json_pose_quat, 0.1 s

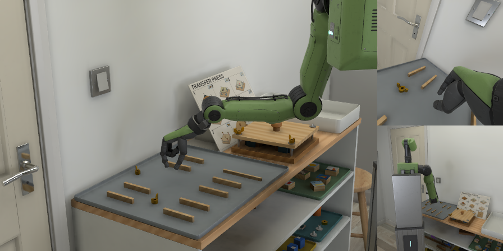R 544 -257 87, 17 10 -98, 91 -41 11, 7, tips 15 31 125, 16 62 125, 6 44 74, -10 40 66. Base. Camera 631 1408 766, -8 -95 -31, -100 9 -2
{"arm": {"position": [0.544, -0.257, 0.087], "rotation": [0.003, 0.833, 0.545, 0.097], "gripper": 0.007, "thumb": [0.015, 0.031, 0.125], "index": [0.016, 0.062, 0.125], "middle": [0.006, 0.044, 0.074], "ring": [-0.010, 0.040, 0.066]}, "base": [0.000, 0.000, 0.000]}

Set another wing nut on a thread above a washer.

{"arm": {"position": [0.571, -0.204, 0.080], "rotation": [-0.045, 0.815, 0.574, 0.061], "gripper": 0.008, "index": [0.015, 0.063, 0.125]}}
